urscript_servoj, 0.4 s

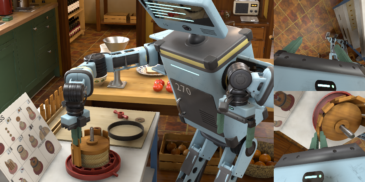R joints 108 21 -87 71 -95 89 126, 596 -130 153, 0 0 -100, -97 -24 0, 7. L joints 134 90 -85 130 -72 110 -137, 306 411 310, -1 0 -100, 0 -100 0, 110. Torso joints 440. Base. Camera 1270 1205 944, -55 -75 -37, -81 59 0
servoj([1.8767, 0.3711, -1.5220, 1.2365, -1.6581, 1.5529, 2.1930]) # right
rq_move(239) # right
servoj([2.3344, 1.5783, -1.4874, 2.2747, -1.2650, 1.9148, -2.3916]) # left
rq_move(0) # left
set_torso([0.440])
set_base([0.000, 0.000, 0.0000])

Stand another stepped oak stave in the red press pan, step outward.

servoj([1.8417, 0.3757, -1.5346, 1.2451, -1.6792, 1.5188, 2.1987]) # right
rq_move(255) # right
set_base([0.000, 0.000, -0.0002])
